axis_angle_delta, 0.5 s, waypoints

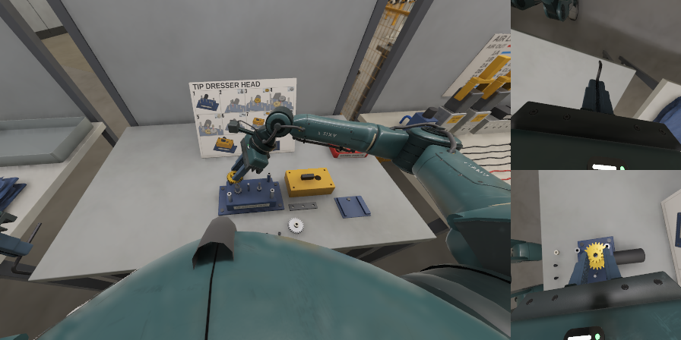R 443 -12 989, 0 58 -82, 100 0 0, 26. L 277 422 1048, 0 0 -100, 0 100 0, 4. Base. Head -10 50. Camera 105 -14 1398, 63 -11 -77, -17 -99 0

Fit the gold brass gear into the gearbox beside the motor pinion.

right position: 0.0 0.1 0.0; rotation: -0.23 0.39 -0.89 0.1; gripper: 0.0
left position: 0.0 0.0 0.0; rotation: 0.20 -0.19 0.96 0.3; gripper: 0.0
base: -1.4 -0.9 -4.8
head: -0.1 -0.1
